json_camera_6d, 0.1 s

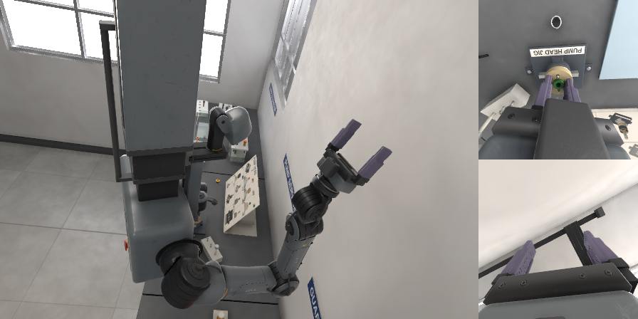R 280 -45 664, 51 -75 -42, -32 -62 71, 94. L -236 312 1683, -16 77 62, 23 -58 78, 27. Base. Camera 1398, 17 -77 -62
{"right": {"position": [0.280, -0.045, 0.664], "rotation": [0.798, 0.231, 0.557, -0.318, -0.624, 0.714], "gripper": 0.094}, "left": {"position": [-0.236, 0.312, 1.683], "rotation": [-0.959, -0.271, 0.081, 0.230, -0.581, 0.781], "gripper": 0.027}, "base": [0.000, 0.000, 0.000]}

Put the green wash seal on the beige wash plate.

{"right": {"position": [0.280, -0.046, 0.664], "rotation": [0.798, 0.231, 0.557, -0.318, -0.624, 0.714], "gripper": 0.094}, "left": {"position": [-0.234, 0.305, 1.678], "rotation": [-0.983, -0.174, -0.054, 0.067, -0.619, 0.783], "gripper": 0.027}, "base": [0.000, 0.000, 0.000]}
